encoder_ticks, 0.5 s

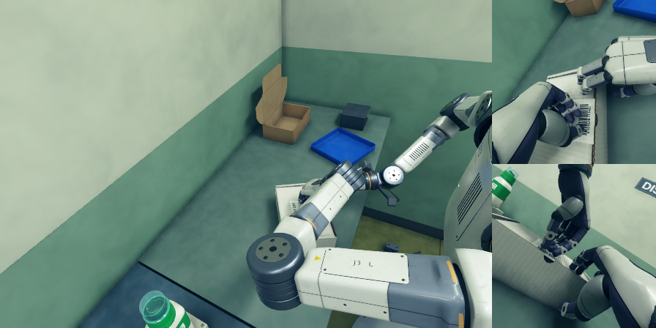R joints 7 64 -62 121 100 34 -57, 429 -164 841, 63 35 -69, 60 34 73, 56, tips 15 12 124, 24 83 126, 6 83 125, -10 40 66, -21 39 60. L joints 75 13 -100 112 39 -75 79, 427 -88 871, -6 2 -100, -88 47 6, 9, tips 15 -34 124, 22 -59 125, 4 -57 125, -13 -60 122, -28 -62 109. Torso joints 703. Base. Camera 283 508 1564, 43 -64 -64, -87 -49 -9
2130,2781,1341,3428,3187,2440,1404,56,15,12,124,24,83,126,6,83,125,-10,40,66,-21,39,60,2903,2200,915,3317,2490,1198,2946,9,15,-34,124,22,-59,125,4,-57,125,-13,-60,122,-28,-62,109,703,0,0,2048

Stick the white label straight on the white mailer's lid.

2131,2785,1342,3433,3200,2438,1395,52,15,12,124,24,80,126,6,79,124,-10,40,66,-21,39,59,2906,2204,916,3313,2497,1198,2940,14,15,-35,125,20,-65,127,4,-64,127,-13,-60,121,-28,-62,109,702,0,0,2048
